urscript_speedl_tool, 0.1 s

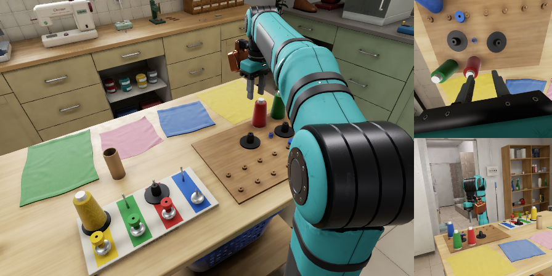R 141 419 752, -1 100 0, -80 -1 -59, 39. Camera 579, -3 63 78, 100 6 0

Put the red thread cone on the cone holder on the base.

speedl(in_tool([-0.013, -0.060, 0.012, 0.00, 0.00, 0.00]), a=5)
rq_move(164)
